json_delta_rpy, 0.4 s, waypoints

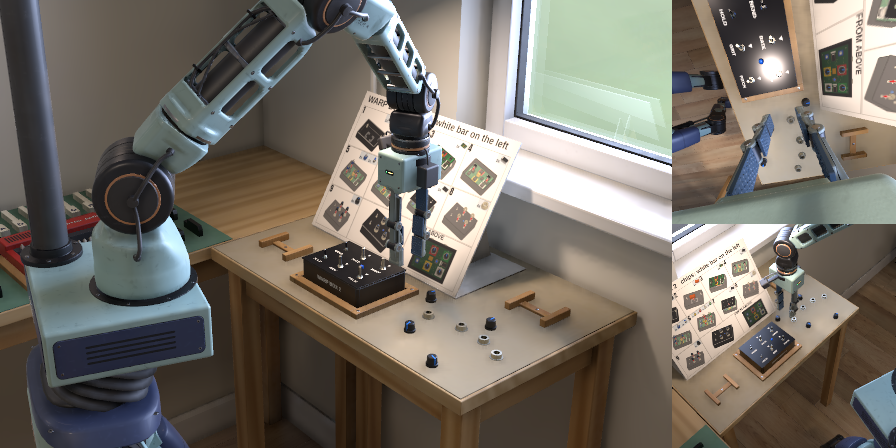R 506 143 919, 0 1 -100, 93 36 1, 41. Base. Camera -163 -1256 1650, 33 85 -41, 93 -36 0

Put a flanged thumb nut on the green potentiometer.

{"arm": {"position": {"x": 22.9, "y": -43.0, "z": -36.2}, "rotation": {"roll": 0.0, "pitch": -0.3, "yaw": 2.4}, "grip": 0.21}, "base": {"forward": 0.1, "left": 0.1, "turn_left": 0.0}}
